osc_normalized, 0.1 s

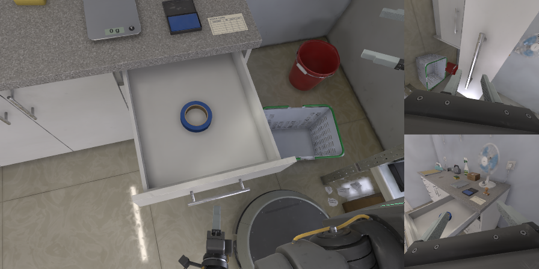R 505 -15 399, 69 67 -26, 72 -66 20, 110. L 216 416 55, 87 -33 -37, 39 0 92, 45. Camera 190 528 860, 33 -15 -93, -25 -97 7

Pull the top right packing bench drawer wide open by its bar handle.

[0.000, 0.000, 0.000, 0.000, 0.000, 0.000, -1.00, -0.015, 0.009, 0.006, 0.000, 0.000, 0.000, 0.19]
